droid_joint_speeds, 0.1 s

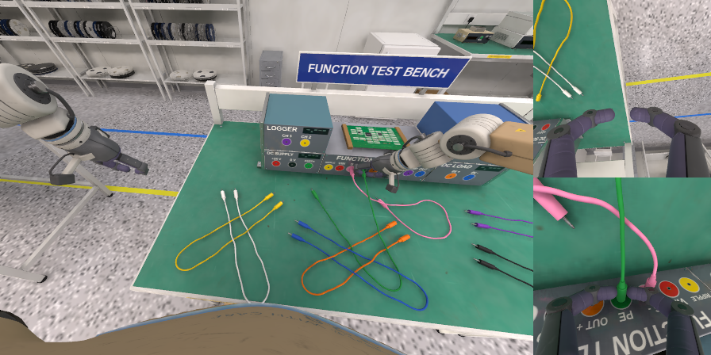R joints 93 42 -112 81 -41 -1 43, 555 -291 896, 42 24 -87, -1 97 26, 11, tips 0 -14 129, 0 13 130. L joints 142 62 -127 128 -74 9 56, 367 371 1043, 29 -3 -96, 10 99 0, 19, tips 0 18 130, 0 -17 130. Torso joints 518. Base. Camera 97 8 1383, 64 6 -77, 10 -99 0

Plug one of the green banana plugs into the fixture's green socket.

[0.06, 0.06, 0.02, 0.11, -0.06, -0.03, 0.04, 0.87, 0.000, 0.000, 0.000, 0.000, 0.000, 0.000, 0.01, 0.01, 0.00, 0.01, 0.00, 0.00, 0.01, 0.85, 0.000, 0.000, 0.000, 0.000, 0.000, 0.000, 0.000, 0.000, 0.000, 0.00]
